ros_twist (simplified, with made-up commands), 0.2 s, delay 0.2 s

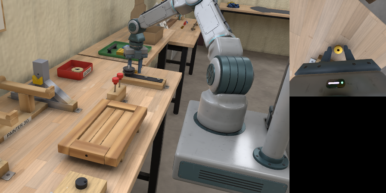R 476 -452 14, -1 -1 -100, -82 -57 1, 41. Base. Camera 133 819 514, 19 -88 -44, -96 -25 8

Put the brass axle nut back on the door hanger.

twist: {linear: {x: 0.000, y: 0.000, z: -0.003}, angular: {x: 0.00, y: 0.00, z: 0.00}}
gripper: {position: 0.000}
cmd_vel: {linear: {x: 0.000, y: 0.000}, angular: {z: 0.00}}
